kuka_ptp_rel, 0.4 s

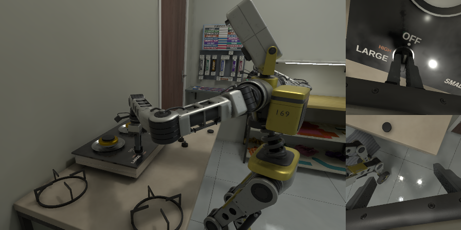R joints 115 115 -93 121 -68 93 -43, 275 -413 235, 28 38 -88, 81 -59 0, 110. L joints 63 71 -64 101 -99 92 -121, 421 380 106, 1 1 -100, 51 -86 0, 11. Torso joints 400. Base. Camera -187 874 517, 61 -73 -32, -77 -64 2

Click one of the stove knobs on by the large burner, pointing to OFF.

R: PTP_REL {A1 -0.05, A2 0.03, A3 -0.08, A4 0.14, A5 -0.07, A6 -0.15, A7 0.05}
R: GRIP(110.0)
L: PTP_REL {A1 0.01, A2 0.00, A3 0.16, A4 -0.57, A5 0.68, A6 0.08, A7 -0.59}
L: GRIP(25.7)
